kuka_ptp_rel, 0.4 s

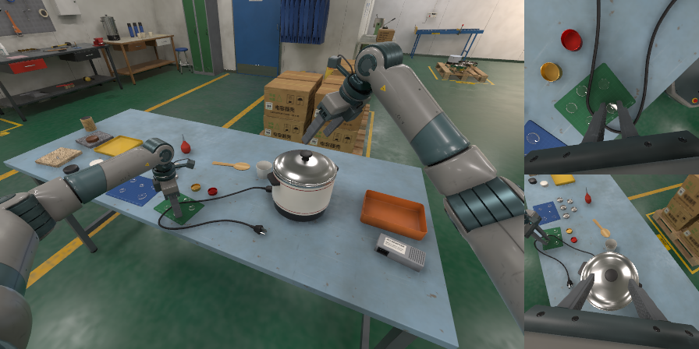R joints 79 7 -46 73 -119 95 2, 780 36 316, 33 38 -87, 76 -65 0, 78. L joints 56 58 -58 85 -108 91 -24, 616 490 20, -1 0 -100, -73 -69 0, 24. Torso joints 700. Camera 140 26 639, 76 22 -61, 28 -96 0

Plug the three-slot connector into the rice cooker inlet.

L: PTP_REL {A1 -0.68, A2 -0.70, A3 1.27, A4 0.36, A5 -0.72, A6 0.62, A7 16.43}
L: GRIP(21.8)
